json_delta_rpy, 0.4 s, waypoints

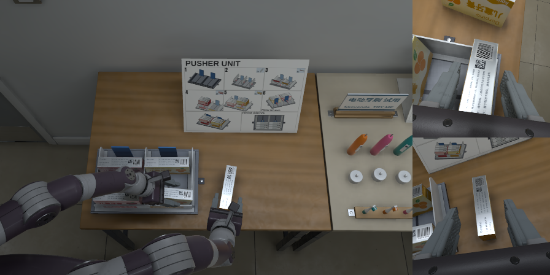R 359 -486 998, 78 -8 -62, -11 -99 -1, 62. L 386 -315 922, 5 -62 -78, -100 -8 0, 56. Base. Camera 47 -440 2254, 38 3 -92, 7 -100 0

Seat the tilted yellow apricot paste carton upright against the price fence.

{"right": {"position": {"x": 0.0, "y": -0.1, "z": -0.1}}, "left": {"position": {"x": 0.7, "y": 0.3, "z": 0.0}, "grip": 0.57}, "base": {"forward": 0.1, "left": -0.2, "turn_left": 0.0}}
